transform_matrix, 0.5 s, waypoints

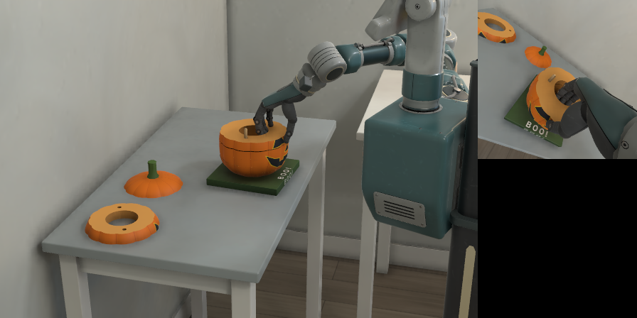R 462 -122 119, 6 6 -100, 96 26 7, 41, tips 15 18 124, 20 76 125, 4 72 125, -12 77 121, -27 71 109. Base. Camera -503 1350 841, 54 -74 -41, -81 -58 -2
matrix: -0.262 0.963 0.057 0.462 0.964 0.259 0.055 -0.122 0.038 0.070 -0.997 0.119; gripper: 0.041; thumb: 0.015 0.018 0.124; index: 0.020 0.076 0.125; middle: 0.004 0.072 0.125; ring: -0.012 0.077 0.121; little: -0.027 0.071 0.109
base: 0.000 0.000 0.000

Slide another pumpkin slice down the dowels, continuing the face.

matrix: -0.263 0.963 0.061 0.462 0.964 0.260 0.054 -0.122 0.037 0.073 -0.997 0.118; gripper: 0.045; thumb: 0.015 0.016 0.124; index: 0.020 0.079 0.125; middle: 0.004 0.075 0.125; ring: -0.012 0.079 0.122; little: -0.027 0.074 0.109
